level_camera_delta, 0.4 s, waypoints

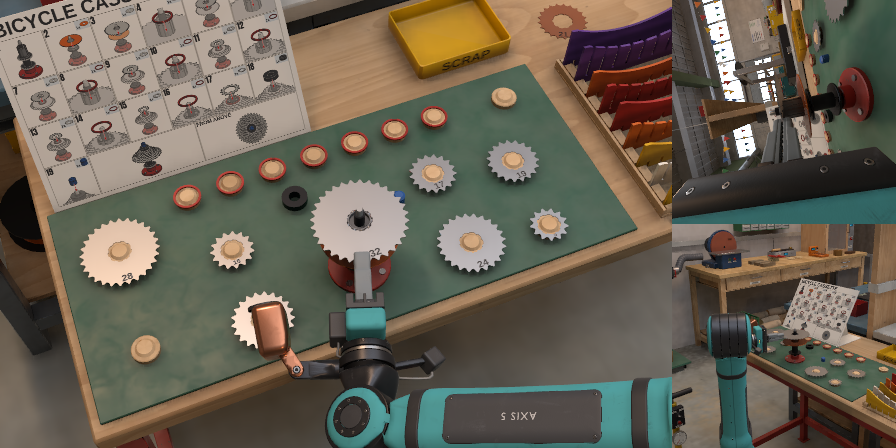R 11 1020 597, -2 0 100, 0 100 0, 1. Camera 1143, -2 84 54, 100 2 0

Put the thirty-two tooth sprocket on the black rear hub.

R500520500500500500499
